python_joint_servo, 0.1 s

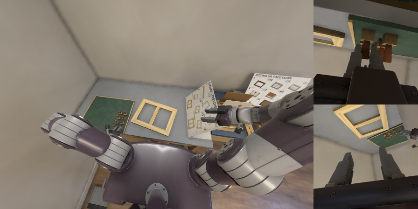R joints 40 3 15 131 -128 -59 37, 325 -216 366, 30 63 -72, -90 44 1, 52. L joints 76 55 51 101 -60 -62 151, 279 369 61, 79 0 -62, 0 100 0, 19. Torso joints 878. Base. Camera 11 12 882, 55 8 -83, 15 -99 0
right.servo_j([0.706, 0.048, 0.267, 2.282, -2.232, -1.026, 0.638])
right.gripper.move(0.052)
left.servo_j([1.333, 0.952, 0.890, 1.756, -1.049, -1.080, 2.635])
left.gripper.move(0.019)
torso.move(0.878)
base.move(0.000, 0.000, 0.000)

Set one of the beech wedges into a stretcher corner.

left.servo_j([1.329, 0.931, 0.890, 1.777, -1.047, -1.079, 2.638])
left.gripper.move(0.000)
